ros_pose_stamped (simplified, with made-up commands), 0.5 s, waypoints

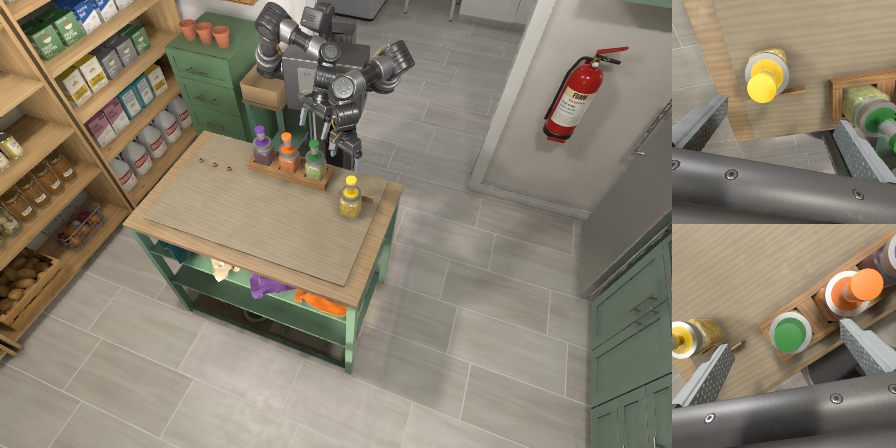R 432 43 295, 32 -19 -93, -50 -87 0, 110. L 564 203 287, 0 0 -100, -50 -86 0, 110. Base. Camera 1609 432 1341, -58 -15 -80, -24 97 -1
right_pose: {position: {x: 0.4322, y: 0.0433, z: 0.2949}, orientation: {x: 0.948, y: -0.255, z: 0.182, w: 0.050}}
right_gripper: {position: 0.1097}
left_pose: {position: {x: 0.5643, y: 0.2029, z: 0.2870}, orientation: {x: 0.965, y: -0.261, z: 0.001, w: 0.001}}
left_gripper: {position: 0.1099}
base: {forward: 0.0000, left: 0.0000, turn_left: 0.000}

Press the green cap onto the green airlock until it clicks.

finished: true
